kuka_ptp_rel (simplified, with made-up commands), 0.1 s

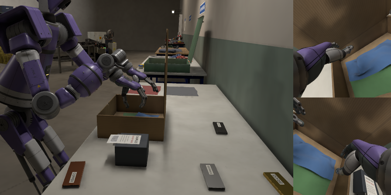R joints 43 24 -28 122 9 -92 36, 496 -130 938, 11 0 -99, 99 -1 11, 47, tips 15 16 124, 21 78 125, 4 78 125, -13 78 121. L joints 48 24 -35 121 9 -92 41, 498 103 938, 10 0 -99, -99 1 -10, 46, tips 73 -71 97, 25 -133 107, 4 -133 118, -15 -117 118. Torso joints 466. Base. Camera 640 -1192 1251, -8 96 -25, 100 9 1

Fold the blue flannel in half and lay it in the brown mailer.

L: GRIP(23.6)
L: SET_thumb({thumb_x 3.9, thumb_y 1.9, thumb_z 0.4})
L: SET_index({index_x -0.3, index_y -1.7, index_z -1.8})
L: SET_middle({middle_x 0.1, middle_y -1.5, middle_z -1.2})
